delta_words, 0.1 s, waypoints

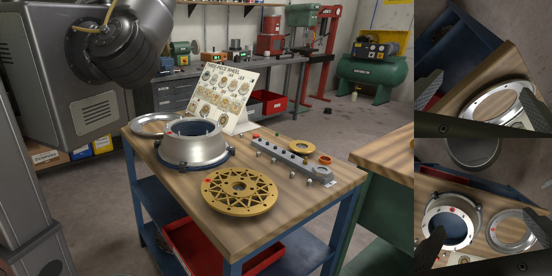R -292 91 838, 0 100 0, -89 0 46, 110. L -471 392 1060, 35 87 36, 26 -46 85, 110. Base. Camera 477, 0 43 90, 100 1 0

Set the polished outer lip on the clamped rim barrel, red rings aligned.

R right 0 L right 15 up 9 away 6 tipaway 8 cw 10 tipleft 5 B500500500
